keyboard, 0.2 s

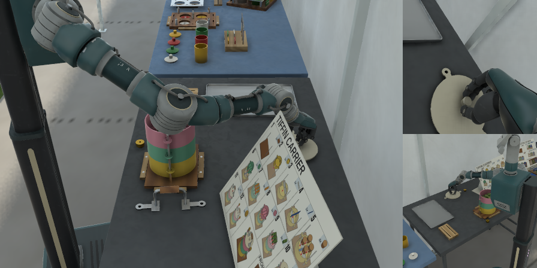R 283 837 1140, 0 100 0, 87 0 49, 16, tips 15 28 125, 24 59 126, 7 60 126, -10 40 66, -22 39 59. Base. Camera 867, -1 58 82, 100 1 0

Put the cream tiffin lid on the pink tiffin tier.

> x16 thumb 1 11 -2 index -1 -5 -2 middle -1 -1 -1 ring 0 0 -3 little 1 0 -3
